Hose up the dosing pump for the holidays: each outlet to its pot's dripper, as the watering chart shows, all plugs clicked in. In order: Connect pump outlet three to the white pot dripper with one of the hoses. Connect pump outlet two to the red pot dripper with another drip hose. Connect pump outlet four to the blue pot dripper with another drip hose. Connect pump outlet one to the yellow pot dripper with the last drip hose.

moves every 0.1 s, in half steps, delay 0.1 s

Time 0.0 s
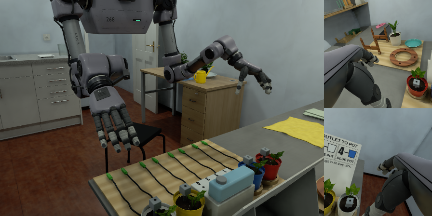C518 R482560382534593484528473408096t515488623i526605624m505606625r484606622l460602603e427552481 L591556482504593463402511517096t515512623i526395624m505394625r484394622l460398603e517553557

hold
R500494500 L500494500
R500482500e500482500 L500482500e500482500
R500464500e500464500 L500464500e500464500
R500450500e500454498 L500450500e502454498
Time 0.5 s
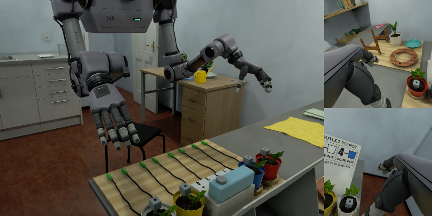C518 R482558382534593484528473408096t515488623i526605624m505606625r484606622l460602603e427551480 L591553482504593463402511517096t515512623i526395624m505394625r484394622l460398603e517552557

R500448500e503456496 L500448500e505456497
R500452500e502458498 L500452500e503458496
R500458500e500458500 L500458500e500458498
R500462500e500458500 L500462500e500458500
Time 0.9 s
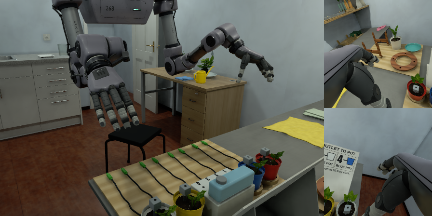C518 R482547382534593484528473408096t515488623i526605624m505606625r484606622l460602603e427542480 L591543482504593463402511517096t515512623i526395624m505394625r484394622l460398603e518543557

R500468500e498458502 L500468500e495458503
Re495470503 L500482500e495470505
L500496500
hold
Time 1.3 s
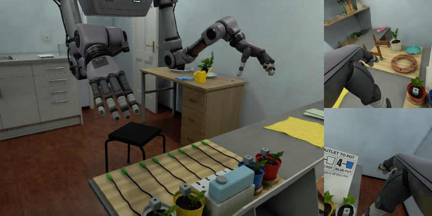C518 R482542382534593484528474408096t515488623i526605624m505606625r484606622l460602603e427534481 L591537482504593463402511517096t515512623i526395624m505394625r484394622l460398603e517535557

R500498500
hold
hold
Rm500495500r500499500
Rm500471496r502482501l501495503
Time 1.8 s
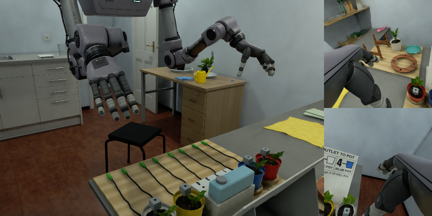C518 R482542382534593484528474408096t515488623i526605624m505606625r484606622l460602603e427534481 L591538482504593463402511517096t515512623i526395624m505394625r484394622l460398603e517535557

Rm500447477r504452489l507468506
Ri500499500m500449460r505439461l512441488
Rm500471456r503459450l511446461
Rr500485459l505473452
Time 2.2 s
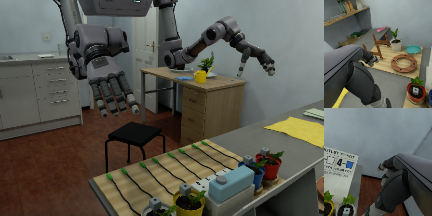C518 R482542382534593484528473408076t515488623i526605625m505553602r488555607l468565608e427534481 L591538482504593463402511517096t515512623i526395624m505394625r484394622l460398603e517535557

Ri500501500m500499490l500495470
Rm500499497l500500492
Rl500500498
Lm500505500r500501500
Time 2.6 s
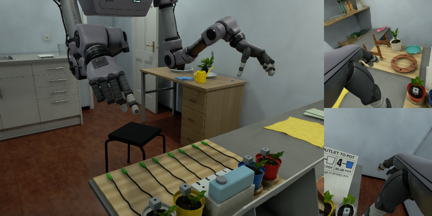C518 R482542382534593484528473408072t515488623i526605624m505544575r489540567l473537561e427534481 L591538482504593463402511517096t515512623i526395624m505394625r484394622l460398603e517535557

Rl500501498 Lm500529496r502518501l501505503
Lm500553477r504548490l507532506
Li500501500m500551460r505561461l512559488
Lm500529456r503541450l511554461
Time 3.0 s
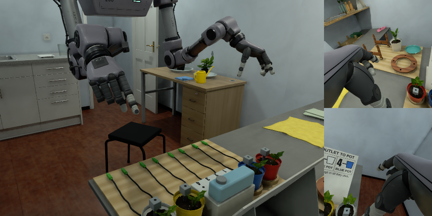C518 R482542382534593484528474408071t515488623i526605625m505543574r489540566l473538559e427534481 L591538482504593463402511517080t515512623i526395624m505439611r487432617l465421610e517535557

Lr501515463l505527452
Li500499500m500501490r500502482l500505470
Lm500501497r500500493l500500492
R498502500t500501500i500498500 L498502500t500499500i499506501r500500496l500500498
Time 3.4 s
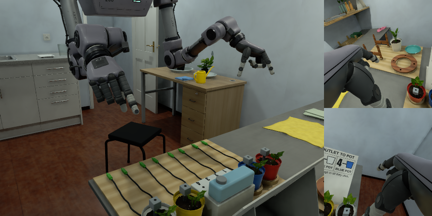C518 R482542382534593484528473408071t515488623i526605625m505543574r489540566l473538559e427534481 L591538482504593463402511517072t515512623i526395624m505456575r489460569l473463561e517535557

R482518501496502499500t500504501i499495501 L491518505499502496500t500496501i499510501r500500498
R461538506490506498500t500508501i499493501 L482540509497502491500t500492501i499511500l500499498
R439558516484508497500t500510501i499491501 L466562519496504487500t500490501i499510499
R425566524480506497500t500510500i499490500 L455574525493506483500t500490501i499509495
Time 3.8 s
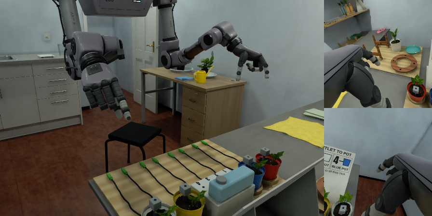C518 R477547382534592479525469408062t515494624i525598626m505543574r489540566l473538559e422535484 L589543483507592462403515518059t515506624i525407625m505457574r489460566l473462560e512535560

R415568536478502496500t500510497i499490496 L442580533493510479500t500490497i499510491
R411564548476498496500t500510491i499490491 L431578539496512477500t500489491i499509487
R417556559477492494500t500510488i499491488 L424570542498516477500t500489487i499509489
R422550568480486497500t500510487i499491488 L418564543497520479500t500490487i499509494
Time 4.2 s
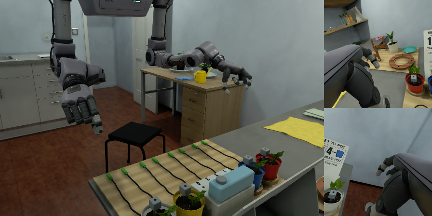C518 R459560390537586464524454414040t515509619i524583619m505543574r489540566l473538559e401536497 L577559490518589458408530525037t515491619i524421613m505457574r489460566l473462559e492534572

R433544576484480497500t500510492i499491493 L414560542499524482500t500491492i500504498
R440538581486476498500t500508497i500495498 L410554542499526484500t500491497i500504500
R453532577490476500500t500507498i499493498m500500499r500500499l500500499e417460535 L415544534500526488500t500497499i500503500
R468528570496476501500t500501500i500499500m500501500l500499500 L427536526501526492500t500497500
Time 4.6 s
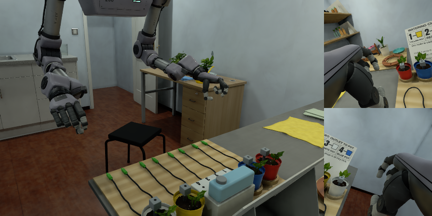C518 R445569406543581461535445424023t515520609i523573610m505543574r489540566l473538559e379528510 L559570498522587455418541540022t515479609i523428610m505457574r489460566l473462559e474527585

R477526565500476502500t500502500i500499500l500500501 L436532522501526492500t500497499i500503499r500500499e481472543
R476532573501472504500t501506499i500493498m500500499r500500499l500500499 L425538526503532494500t500501500i500501500r500500499
R476538583503466507500t500499500i500498500m500499500r500500501l500501500 L412546530504538499500t500501500i500501500r500501500
R478544585507464509500t500500499i500498500r500500501 L408548527506540501500t500500501i500499500r500500501
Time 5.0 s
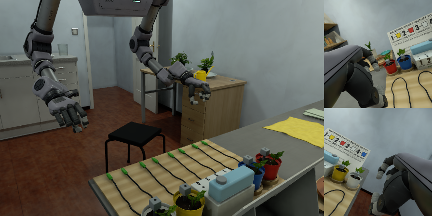C518 R440575421547582468550445433016t516525608i523567609m505544573r489540565l473538559e367521514 L543578503517587453431544557019t515478608i523431609m505457574r489460565l473462559e468521594

R480546582508464512500t499498501i500503501m500500501l500500501 L413548524508540503500t500499500i500499500
R485546579510466514500 L421546523509540506500t500499500
R487548577512466514500 L425546524509540506500
R488550573512466516500 L427546522511538506500
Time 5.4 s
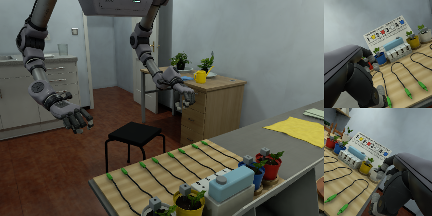C518 R437584437546587483568453444018t515523609i523569609m505543574r489540566l473538560e359516516 L526587508504589455447540575019t515478609i523430609m505457574r489460566l473462559e468516601

R488552571511468518500 L429546523513538508500
R488552569511468518500 L433546523513538508500
R491550567512470516500 L437546524513536506500
R491550567513470518500 L436546520515536507500
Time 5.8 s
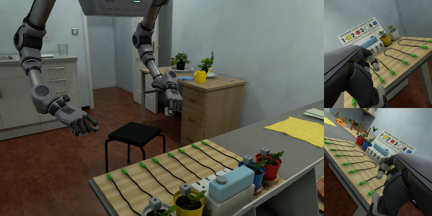C518 R433596456536593501586468461019t515523609i523570610m505543574r489540566l473538560e357514515 L508598514488593466470529591019t515477609i523430609m505457574r489460567l473462559e471515605

R493548568513470518500 L438544520517538507500
R493546566511470518500 L440542520517538507500
R495544564512470516500 L440542518515536507500
R495542564512470516500 L436540518515536507500
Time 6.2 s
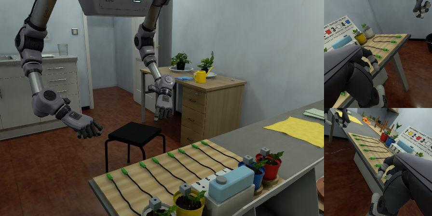C518 R431606471521597516596482478019t515523609i523570610m505543574r489540566l473538560e359515515 L493607519476596482495517598019t515477609i523430609m505457574r489460567l473462559e473517604

R498538562512472516500 L439536514515536507500
R500536563513470516500 L439534516517536507500
R502532561514472514500 L439532514517536507500
R502528559514472514500 L441528511517534507500
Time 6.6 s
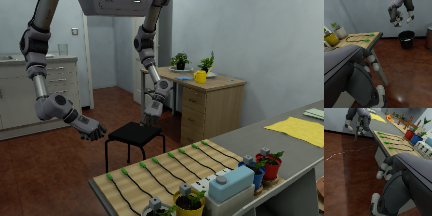C518 R429614486505596527600495498019t515523609i523570610m505543574r489540566l473538560e363518515 L479615524470595501520506598019t515477609i523430609m505457574r489460567l473462559e473520600

R502526561514472514500 L441526511517534507500
R502524559514472514500 L443522511517536509500
R503518557514472514500 L443518511519536509500
R503514555514472514500 L448514510519534507500
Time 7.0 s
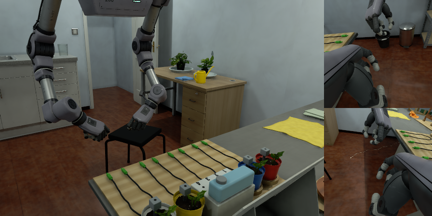C518 R428619498491593535599504516019t515523609i523570610m505543574r489540566l473538560e369522517 L467620528467593518541497591019t515477609i523430609m505457574r489460567l473462559e472523593

R501512553514474514500 L450512508519534505500
R503510543512478512500 L463508506515528505500
R503506531511482510500 L473504504512522504500
R504502515 L488502500508512503500
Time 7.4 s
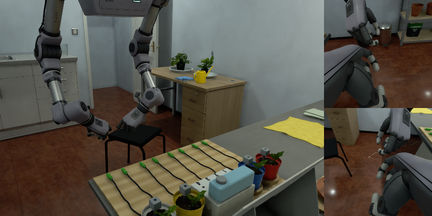C518 R427622511472587541592512536019t515523609i523570610m505543574r489540566l473538560e376524519 L455622531469587539563488577019t515477609i523430609m505457574r489460567l473462559e469525585

R503500505502496502500 L496500497
L500500498500500500500
hold
L502500498
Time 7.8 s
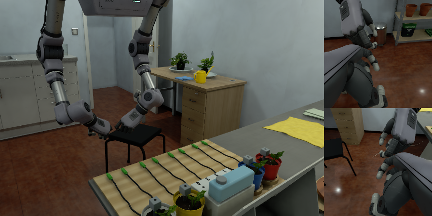C518 R427622512469586541591514539019t515523609i523570610m505543574r489540566l473538560e378525519 L454622532470586542566487574019t515477609i523430609m505457574r489460567l473462559e468526583

R500500498
hold
R500500498 L502500498
hold
L500500498
hold
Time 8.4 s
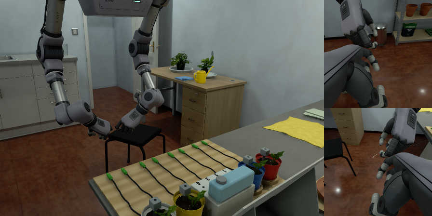C518 R427622512469586541591514539019t515523609i523570610m505543574r489540566l473538560e378525519 L454622531470586542566487574019t515477609i523430609m505457574r489460567l473462559e469526583

hold
B502499500
B509496500
B518491500
B529485500
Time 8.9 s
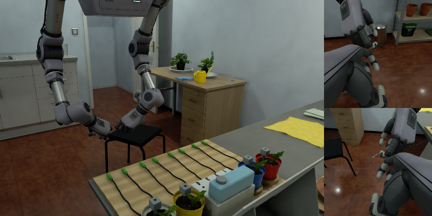C518 R427622511469586541591513539019t515523609i523570610m505543574r489540566l473538560e378525517 L454622531470586542566487574019t515477609i523430609m505457574r489460567l473462559e469526581

B537481500
B546477500
B552474499
B557471499
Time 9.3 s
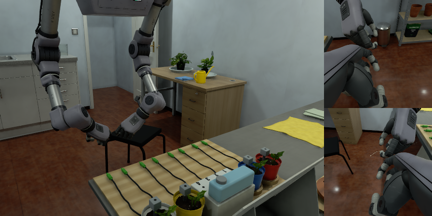C518 R430622494469586541591514539019t515523609i523570610m505543574r489540566l473538560e381525501 L457622514470586542566487574019t515477609i523430609m505457574r489460567l473462559e471526565

R501500496 B560469500
B562468500
B562468500
B560469500
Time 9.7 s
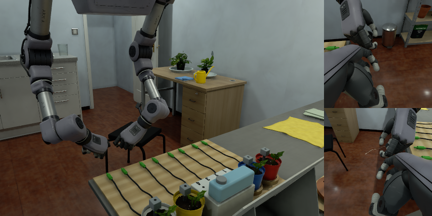C518 R434622466470586541591514539019t515523609i523570610m505543574r489540566l473538560e385526473 L461622486470586542566487574019t515477609i523430609m505457574r489460567l473462559e475526537

B558471500
B554473499
B547476499
B539480500
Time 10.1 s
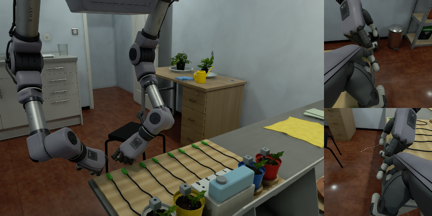C518 R438622439470586541591514539019t515523609i523570610m505543574r489540566l473538560e389526446 L465622458470586542566487574019t515477609i523430609m505457574r489460567l473462559e480526510

B530485500
B521489500
B512494500
hold
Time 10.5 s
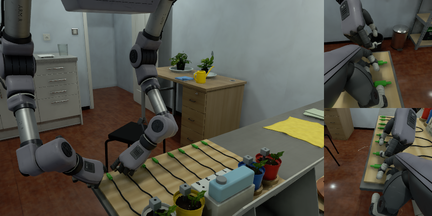C518 R440622425470586541591513539019t515523609i523570610m505543574r489540566l473538560e391526431 L468622444470586542566487574019t515477609i523430609m505457574r489460567l473462559e482526495

hold
hold
hold
hold
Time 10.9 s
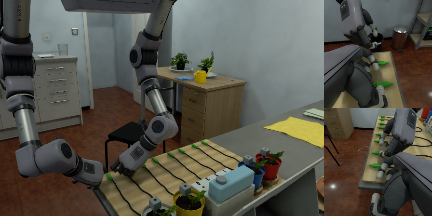C518 R440622423470586542591513539019t515523609i523570610m505543574r489540566l473538560e392526430 L468622443470586542566487574019t515477609i523430609m505457574r489460567l473462559e482526494

hold
hold
L501520504500498500500t500497500i500503500
L503538507t500495500i500505500
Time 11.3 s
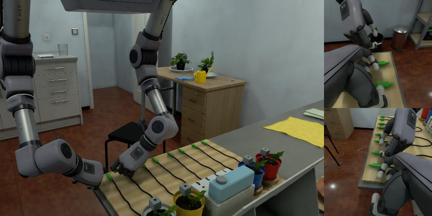C518 R440622423470586541591513539019t515523609i523570610m505543574r489540566l473538560e392526430 L468622443470586542566487574019t515477609i523430609m505457574r489460567l473462559e482526494

L503536507
L500524502i500505500
L500512500i500505500
L500506500t500499500i500505500
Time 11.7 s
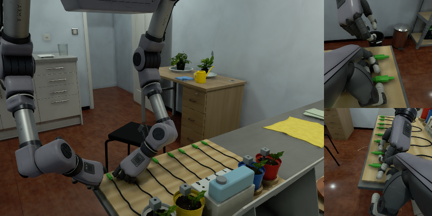C518 R440622423470586541591514539019t515523609i523570610m505543574r489540566l473538560e392526430 L468629444470586542565487574011t516472609i522436609m505457574r489460566l473462559e486528492

Lt500498500i500505500
Lt500496500i500504501
Lt500496500i500504501
Lt500496500i500505500
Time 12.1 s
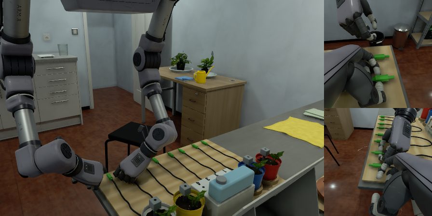C518 R440622423470586541591513539019t515523609i523570610m505543574r489540566l473538560e392526430 L468629444470586541565487575005t516470609i522442610m505457574r489460566l473462559e486528491

Lt500501500i500501500
L502500502t500495498i499506497m500500499r500500498l500500499
L502494502t501489495i499510494m500500497r500500497l500500498
R504500503 L504484503t501486494i499512493m500500497r500500497l500500497
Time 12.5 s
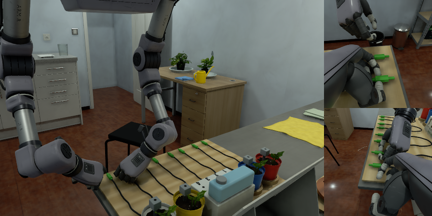C518 R440622423470586541591513539019t515523609i523570610m505543574r489540566l473538560e392526430 L468629444470586541565487575003t515469609i522445609m505457573r489460565l473462559e486528492

R511500510 L513472506498500498500t501491497i499508496m500500497r500500497
R523502518500502500500 L526466513496500497500t502493498i500506497m500500497r500500497l500500498
R540504529 L545468524496500497500t502492497i499507496m500500497r500500497l500500498
R551504537 L560472528496500497500t502491496i499508495m500500497r500500497l500500498
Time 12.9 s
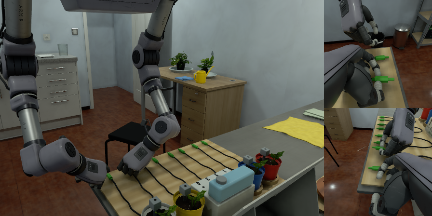C518 R444622426470586542591514538019t515523609i523570610m505543574r489540566l473538560e393526432 L472623445471587540565487575002t514468609i522445609m505457569r489460561l473462556e485526496

R555504538 L564478529t502489495i499510494m500500497r500499497l500499498
R547502534 L554486527498500500500t503488495i499511494m500500497r500499497l500499498
R534502526 L541492519t503490495i499510494m500500497l500499498
R525502520500502500500 L532496515t503493497i500506497r500499498l500499498
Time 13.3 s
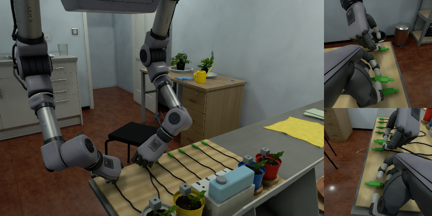C518 R454623433470586542591514538019t515523609i523570610m505543574r489540566l473538560e402526437 L484619451472588538565488575001t513467608i522446609m505457565r488459557l473461553e491525504

R514502511 L517500507m500499498
R506500503 L506500503r500499499l500499499
Lm500499499
hold
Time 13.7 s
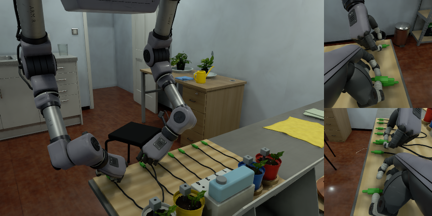C518 R457623435470586542592514537019t515523609i523570610m505543574r489540566l473538560e405526439 L487619453472588538565488575002t514468608i522445610m505456563r488458556l472460551e495525506

hold
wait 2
R500500502 L500500502
hold
hold
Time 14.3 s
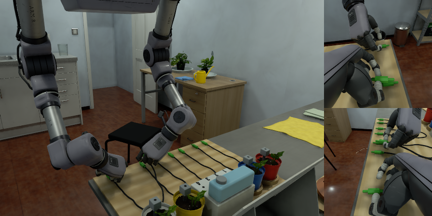C518 R457623435470586542592514537019t515523609i523570610m505543574r489540566l473538560e404526439 L487619453472588538565488575002t514468608i522445610m505455563r488458556l472460551e495525507

hold
R500516502500488500500t501502500i500498500
R499530504500478498500t500506500i499495500
R502530500500484498500t500505500
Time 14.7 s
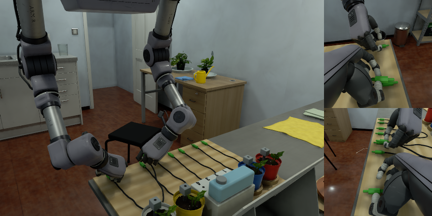C518 R456624436469586541591514540018t515523609i523569610m505543574r489540566l473538560e405527439 L487619453472588538565488575002t514468608i522445610m505455563r488458556l472460551e495525507

R500522500500494500500i500495500
R498512500i499495500
R500506500i499495500
Rt500502500i499495500
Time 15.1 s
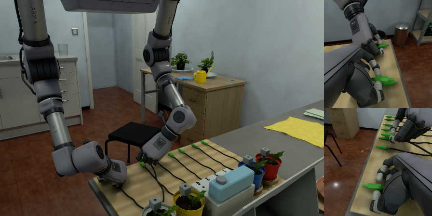C518 R456629436466586539587513547010t515528609i522564610m505543574r489540566l473538560e409529435 L487619453472588538565488575002t514468608i522445610m505455563r488458556l472460551e495525507

Rt500503500i499495500
Rt500504500i499495500
Rt500504500i500495500
Rt500502499i500498499
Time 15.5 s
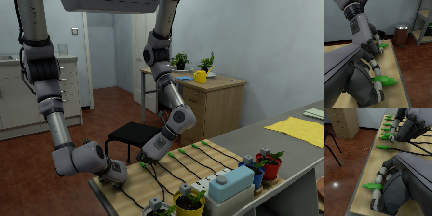C518 R456629436467586538587513547004t516531609i522557610m505543574r489540566l473538560e409529435 L487619453472588538565488575002t514468608i522445610m505455563r488458556l472460551e495525507

Rt501508496i500492495m500500498r500500498l500500498
R500494500498500498500t501514494i499487492m500500497r500500497 L502492500496500497500
R500482498495500493500t502515493i499486491m500500497r500500497l500500497 L506484501493500495500
R501468496492500488500t502513494i499489493m500500497r500500497 L510472504487498492500
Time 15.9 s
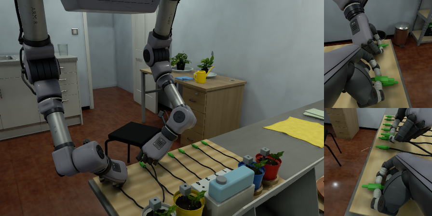C518 R457629436467587538588513547002t515532608i522554609m505543572r489540564l473538558e408529436 L487618453473589537565488575002t514468608i522445610m505455563r488458556l472460551e494524507

R506456491488502484500t502508497i499493496m500500497r500500497l500500498 L518462503484498489500
R513442482484502477500t502507498i499494497m500500497r500500497l500500498 L531450495478498486500
R521430471480502472500t503508497i500493496m500500497r500500497l500500498 L541442487472496483500r500499500
R529426460479502470500t503510496i499491495m500500497r500501497l500500498 L548440480469496481500t503492497i500508495
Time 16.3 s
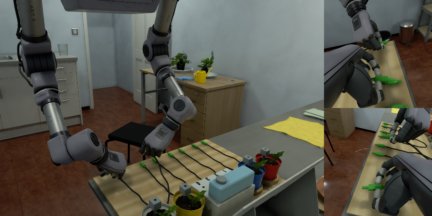C518 R458620433478593531589506545001t514532608i522554609m505544569r489540561l473538555e403524443 L492611452479594527563492577002t514468608i522445610m505455563r488458556l472460551e494519515

R534430453477502470500t503511495i499490494m500500497r500501497l500501498 L553444476469496481500t503490496i499509494
R538434445477502468500t503513494i499488493m500500497l500501498 L558450469469496481500t503489495i499510493
R540440442477502468500t503514493i499487492r500501499l500501498 L558456467469496481500t503487495i499511493
R543446438477502470500t504515493m500501498r500501499 L559462463469496481500t503486494i499512492
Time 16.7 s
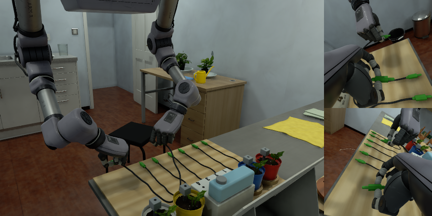C518 R465607425497598517590495544001t514533608i522554609m505544565r488541557l473538553e397519448 L501600448491599507561500579002t514468608i522446609m505455563r488457556l472460551e498513525

R542452440477502470500r500501499l500501499 L559468461469496481500i499513492
R545454439477502468500m500501499r500501499 L560470457467496480500
R542462440477502470500t504513494i499488493l500501499 L554474456469496481500
R543468438477502470500t504512495i499489494 L552480454469496479500
